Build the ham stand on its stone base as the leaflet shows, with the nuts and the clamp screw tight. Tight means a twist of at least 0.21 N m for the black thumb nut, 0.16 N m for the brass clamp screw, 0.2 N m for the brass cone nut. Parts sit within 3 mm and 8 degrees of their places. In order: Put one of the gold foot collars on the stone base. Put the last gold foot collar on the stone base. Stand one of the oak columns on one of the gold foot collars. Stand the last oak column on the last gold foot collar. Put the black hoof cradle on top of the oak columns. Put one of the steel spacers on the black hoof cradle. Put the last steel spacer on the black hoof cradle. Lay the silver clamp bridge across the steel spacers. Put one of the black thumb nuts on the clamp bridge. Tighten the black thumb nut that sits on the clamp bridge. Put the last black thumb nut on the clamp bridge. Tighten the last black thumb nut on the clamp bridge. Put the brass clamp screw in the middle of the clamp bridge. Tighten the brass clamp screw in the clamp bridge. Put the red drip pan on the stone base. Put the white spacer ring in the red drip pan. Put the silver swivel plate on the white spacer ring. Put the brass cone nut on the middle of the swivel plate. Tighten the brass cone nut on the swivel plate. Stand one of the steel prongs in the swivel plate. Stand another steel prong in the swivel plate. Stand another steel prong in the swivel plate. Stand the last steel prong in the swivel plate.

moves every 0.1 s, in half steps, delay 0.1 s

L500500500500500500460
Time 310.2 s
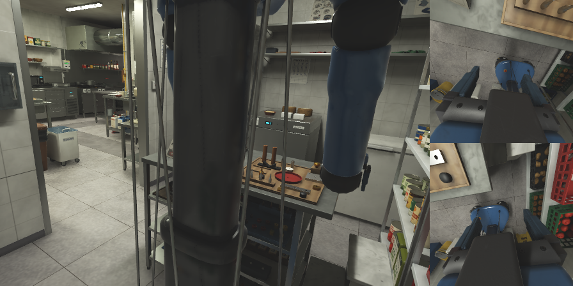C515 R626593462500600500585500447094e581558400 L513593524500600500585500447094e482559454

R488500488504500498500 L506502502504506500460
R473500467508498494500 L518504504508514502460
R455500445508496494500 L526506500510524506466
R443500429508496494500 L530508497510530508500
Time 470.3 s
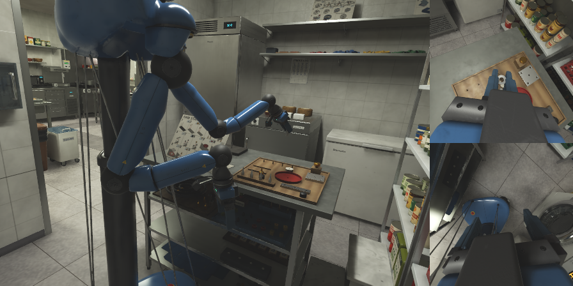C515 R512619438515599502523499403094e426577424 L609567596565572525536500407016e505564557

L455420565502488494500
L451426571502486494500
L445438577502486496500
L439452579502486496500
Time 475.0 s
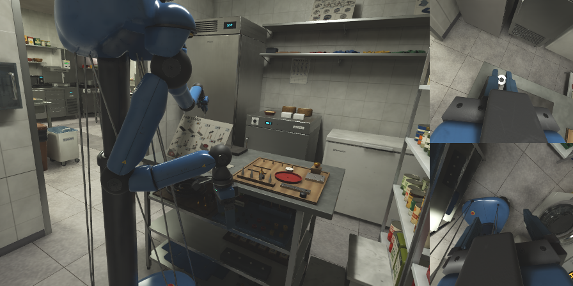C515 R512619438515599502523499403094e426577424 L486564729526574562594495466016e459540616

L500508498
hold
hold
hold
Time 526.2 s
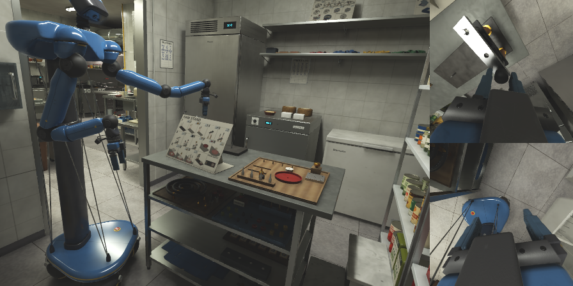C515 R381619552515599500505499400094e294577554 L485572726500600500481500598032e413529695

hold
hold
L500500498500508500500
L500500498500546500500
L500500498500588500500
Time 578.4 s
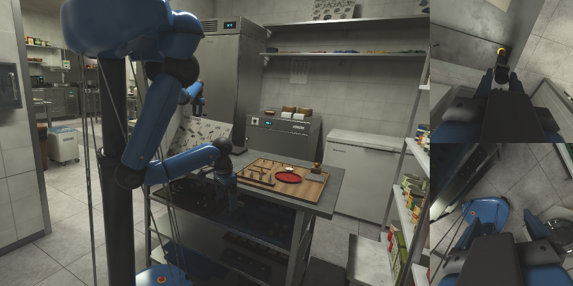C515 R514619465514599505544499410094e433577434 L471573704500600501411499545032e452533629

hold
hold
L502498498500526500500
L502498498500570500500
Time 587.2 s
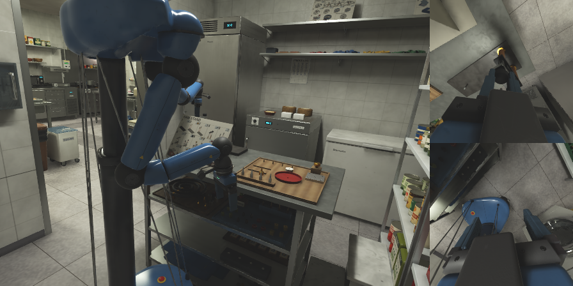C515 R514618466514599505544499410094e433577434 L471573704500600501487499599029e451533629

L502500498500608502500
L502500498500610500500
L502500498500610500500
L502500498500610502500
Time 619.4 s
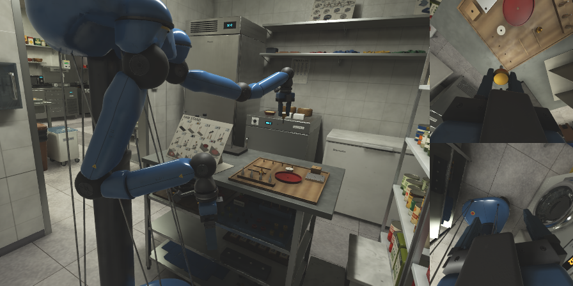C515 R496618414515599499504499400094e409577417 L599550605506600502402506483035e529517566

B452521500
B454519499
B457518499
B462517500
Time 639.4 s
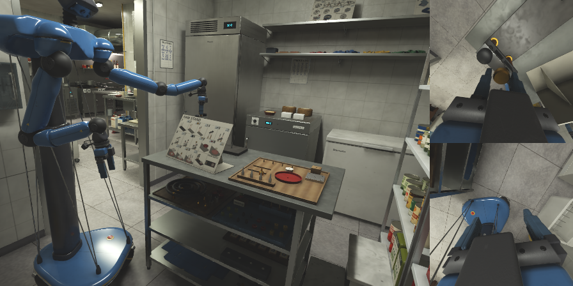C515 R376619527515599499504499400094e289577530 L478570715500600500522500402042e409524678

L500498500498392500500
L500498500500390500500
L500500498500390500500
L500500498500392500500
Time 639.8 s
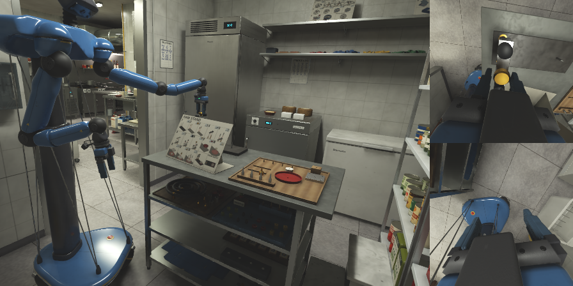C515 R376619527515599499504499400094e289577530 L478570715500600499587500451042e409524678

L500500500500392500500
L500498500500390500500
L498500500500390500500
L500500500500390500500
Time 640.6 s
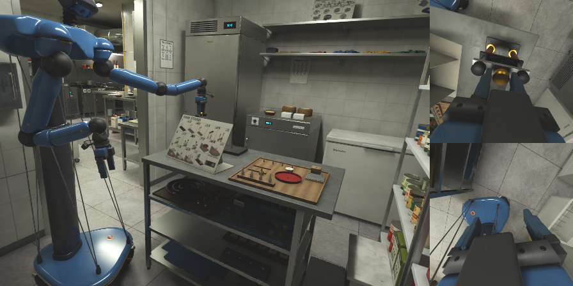C515 R376619527515599499504499400094e289577530 L478570715500600499541501591042e409524678

L500500500500398500500
L500500500500438502500
L500500500500478500500
hold
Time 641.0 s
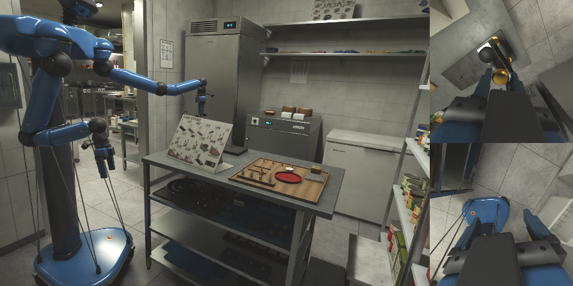C515 R376619527515599499504499400094e289577530 L478570715500600500474500596042e409524678

L498500500500500500500
L498500500500500500460
L500500500500500500460
L500500500500502500460
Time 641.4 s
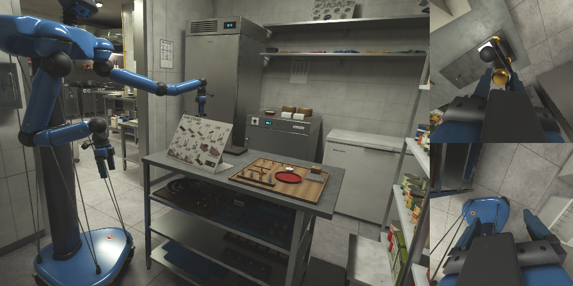C515 R376619527515599499504499400094e289577530 L478570715500600500472500596042e409525678

hold
L500498500500500500490
L500498500500500500490
L500498500500508500490
L500498502500546500500
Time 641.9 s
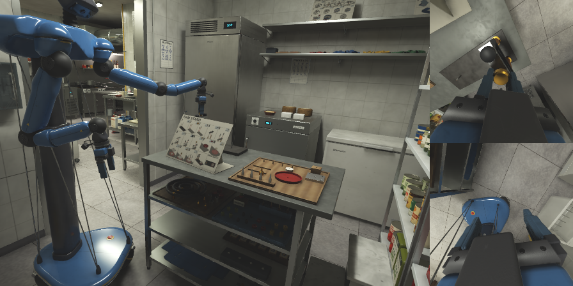C515 R376619527515599499504499400094e289577530 L478570715500600499472501596035e409525678

L500498502500588500500
L500498500500606500500
L500498500500608500500
L500498500500610500500
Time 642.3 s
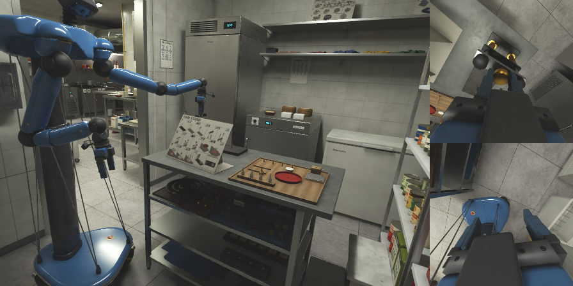C515 R376619527515599499504499400094e289577530 L478570715500600499527501596035e409524678

L498498500500610498500
L498498500500610498500
L498498500502610498500
L498498500502608498500
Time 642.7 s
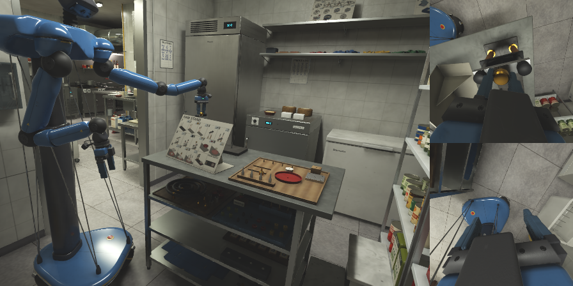C515 R376619527515599499503499400094e289577530 L478570715500600499590501544035e409524678

L498498500500610498500
L498498500500610498500
L498498500500610498500
L498498500500610498500
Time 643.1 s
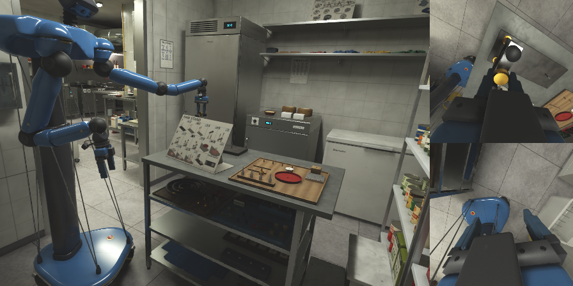C515 R376619527515599499503499400094e289577530 L478570715500600500593500464035e409524678

L498498500500610498500
L498498500500608498500
L498498500500608500500
L496498500500610500500
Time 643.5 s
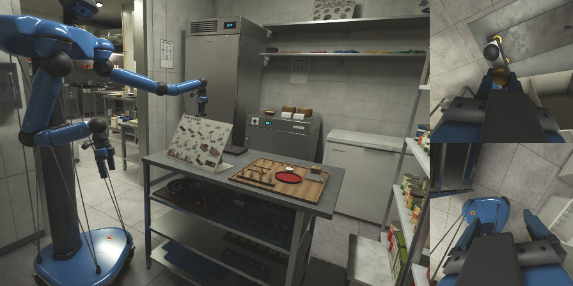C515 R376619527515599499503499400094e289577530 L478570715500600500536500407035e409524678

L496498500500610500500
L496498500500610500500
L496498500500608500500
L496500502500608500500
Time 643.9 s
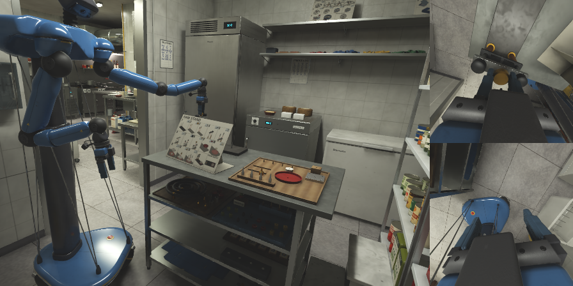C515 R376619527515599499504499400094e289577530 L478570715500600500454500411035e409524678

L496500502500610500500
L498500502500610500500
L498500502500610500500
L498500502500610500500
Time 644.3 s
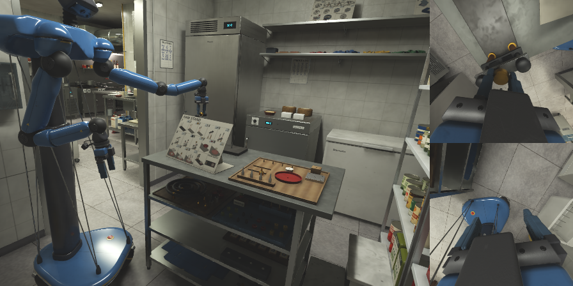C515 R376619527515599500503499400094e289577530 L478570715500600500403500474035e409524678

L498500502500608500500
L498500502500608498500
L498500502500602498500
L498500502500564500500
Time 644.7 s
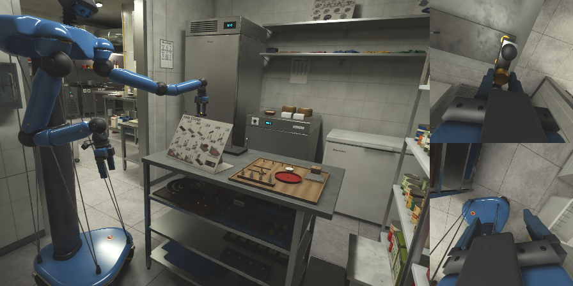C515 R376619527515599499504499400094e289577530 L478570715500600500416500554035e409524678

L498498502500522500500
hold
hold
L498498502500500500510
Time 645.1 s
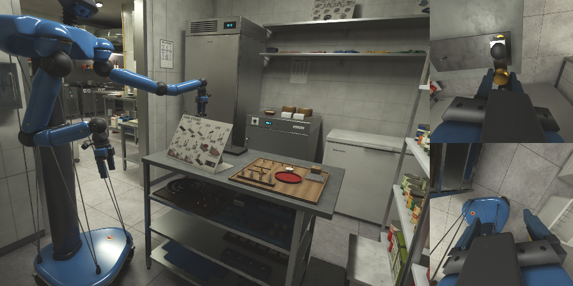C515 R376619527515599499504499400094e289577530 L478570715500600500435500576035e409524678

L498498502500500500507
hold
hold
hold
L500500500
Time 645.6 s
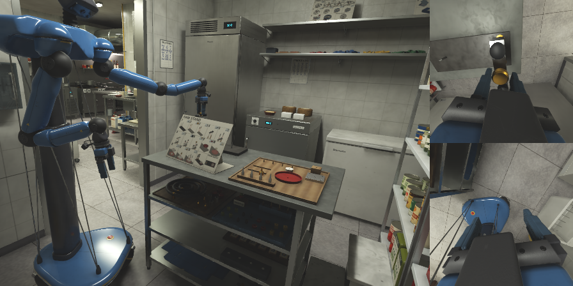C515 R376619527515599499504499400094e289577530 L478570715500600500435500576042e409524678

L502500498500490500500
L502500498500452500500
L500500498500412500500
L498500500500396500500
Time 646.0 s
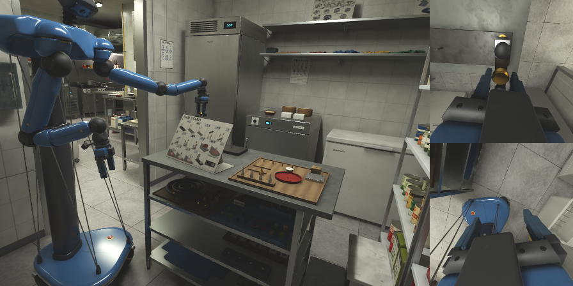C515 R376619527515599499504499400094e289577530 L478570715500600500418500557042e409524678

L498498500500392500500
L500498500500390500500
L500500500500390500500
L500500500500390500500
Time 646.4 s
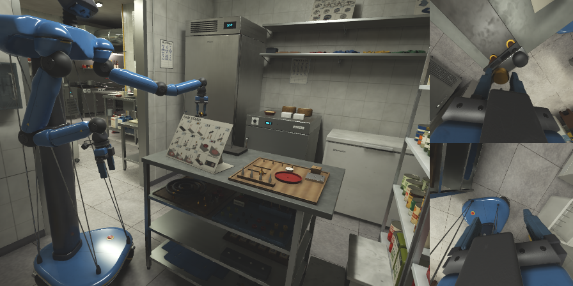C515 R376619527515599499504499400094e289577530 L478570715500600500402500478042e409524678

L500500500498392500500
L500500500498392500500
L498498500500390500500
L498498500500390502500
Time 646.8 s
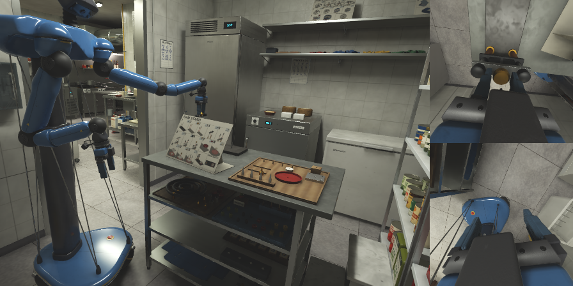C515 R376619527515599499504499400094e289577530 L478570715500600499450500413042e409524678

L500500500500390502500
L500500500500390500500
L500498498500390500500
L500500500500392500500
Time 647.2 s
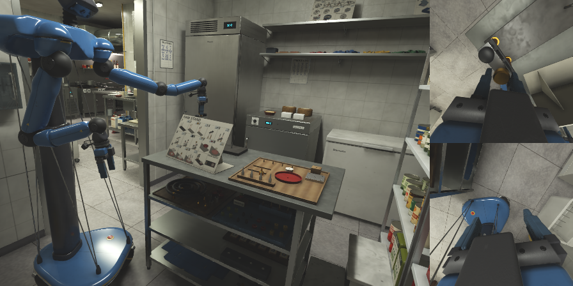C515 R376619527515599499504499400094e289577530 L478570715500600500532500405042e409524678

L500500500500392500500
L498500500498390500500
L500498500498390500500
L500498500500390500500
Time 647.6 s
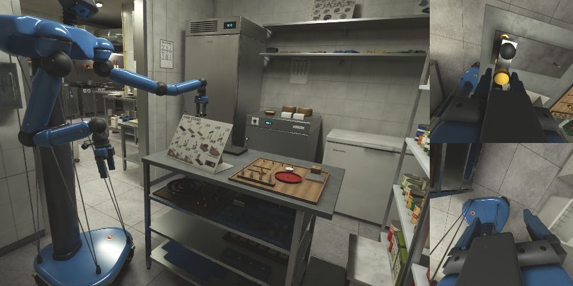C515 R376619527515599499504499400094e289577530 L478571715500600499592500460042e409524678

L500498500500390500500
L500500500500390500500
L500500500500390500500
L500500498500392500500
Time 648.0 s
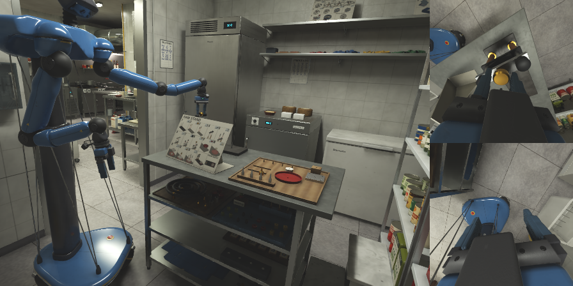C515 R376619527515599499504499400094e289577530 L478570715500600500591500541042e409524678

L500500500500392500500
L500500500500392500500
L498498500500390500500
L498498500498390500500
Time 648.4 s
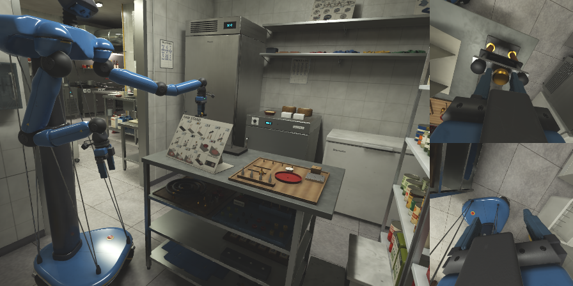C515 R376619527515599499504499400094e289577530 L478570715500600500531500595042e409525678

L500500500498398500500
L500500500500436500500
hold
hold
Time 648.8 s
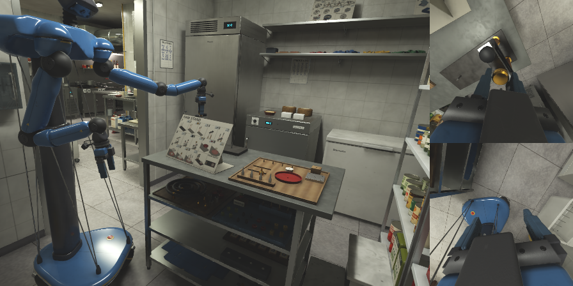C515 R376619527515599499504499400094e289577530 L478570715501600500472501596042e409525678

hold
L500500500500500500460
L500500500500500500460
L500498500500500500460
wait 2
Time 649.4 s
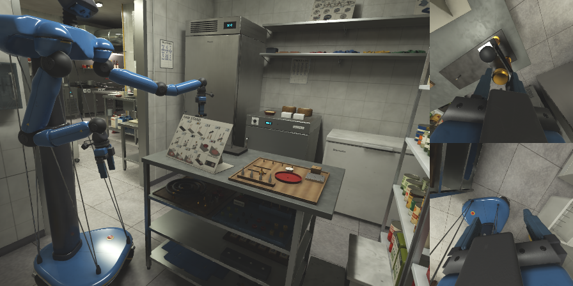C515 R376619527515599499504499400094e289577530 L478570715501600499472501596036e409525678

L498500500500500500490
L498500500500526500490
L498500500500570500490
L498500500500598500500
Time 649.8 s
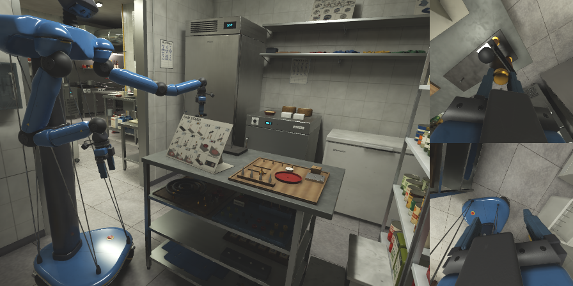C515 R376619527515599499503499400094e289577530 L478570715501600499487501599035e409525678

L498500500500608500500
L498500500502610500500
L498500500502610500500
L498500500500610500500
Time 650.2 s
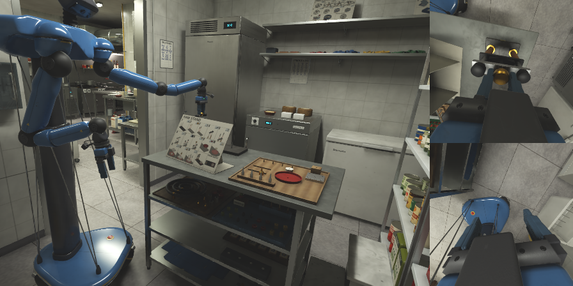C515 R376619527515599499503499400094e289577530 L478570715500600499564500577035e409524678

L498500500500610498500
L498500500500610498500
L498500500500608500500
L498500500500608498500
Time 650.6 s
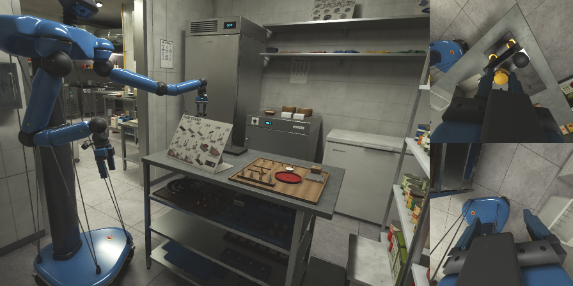C515 R376619527515599499503499400094e289577530 L478570715500600499600500504035e409524678

L498500500500610498500
L498500500500610500500
L498500500500610500500
L498500500500610498500
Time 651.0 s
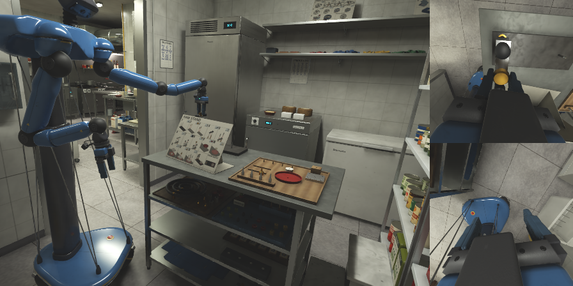C515 R376619527515599499503499400094e289577530 L478571715500600500571500429035e409524678

L498500500500610498500
L498500500500610500500
L498500500500610500500
L498500500500608500500
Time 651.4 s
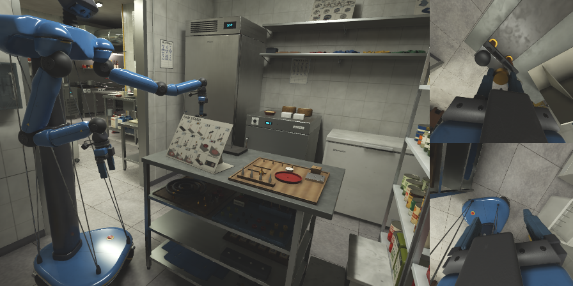C515 R376619527515599499504499400094e289577530 L478571715500600500494500400035e409524678

L498500500500610500500
L498500502500610500500
L498500502500610500500
L498500502500610500500
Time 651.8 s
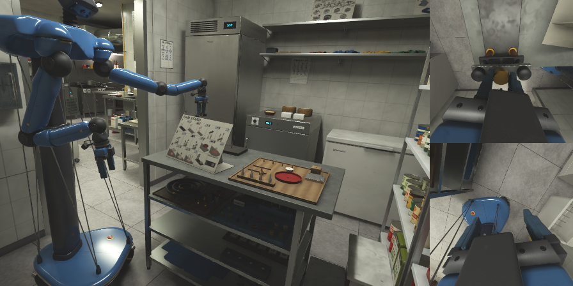C515 R376619527515599499503499400094e289577530 L478571715500600499422500437035e409524678

L498500502500608498500
L498500502500608498500
L498500502500610498500
L498500502500610498500
